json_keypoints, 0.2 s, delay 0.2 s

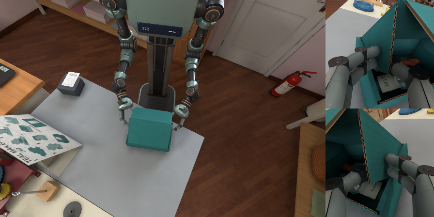R 539 -109 117, 84 45 -29, 38 -89 -25, 19, tips 0 -18 146, 12 17 147, -12 19 147. L 547 115 123, 84 -46 -28, -41 -88 22, 0, tips 0 8 146, 12 -8 145, -12 -10 147. Base. Camera 820 40 914, -44 2 -90, -8 99 7
{"right": {"points": [437.3, -162.3, 152.5, 531.2, -91.3, 122.0, 546.2, -126.1, 112.2], "thumb": [0.0, -18.2, 145.7], "index": [11.5, 17.4, 146.6], "middle": [-11.5, 18.6, 147.2]}, "left": {"points": [445.6, 170.4, 156.3, 542.5, 106.1, 124.8, 550.7, 123.8, 120.3], "thumb": [0.0, 7.7, 145.8], "index": [11.5, -7.8, 145.3], "middle": [-11.5, -10.1, 147.5]}, "base": [0.0, 0.0, 0.000]}

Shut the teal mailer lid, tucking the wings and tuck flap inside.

{"right": {"points": [399.0, -174.9, 159.2, 491.3, -100.4, 129.8, 509.4, -142.2, 118.1], "thumb": [0.0, -22.2, 145.7], "index": [11.5, 21.4, 146.6], "middle": [-11.5, 21.5, 146.4]}, "left": {"points": [446.7, 169.8, 153.1, 542.3, 104.2, 120.6, 550.6, 121.8, 115.9], "thumb": [0.0, -10.2, 136.5], "index": [11.5, 1.8, 141.5], "middle": [-11.5, 8.9, 138.5]}, "base": [0.0, -0.1, 0.000]}
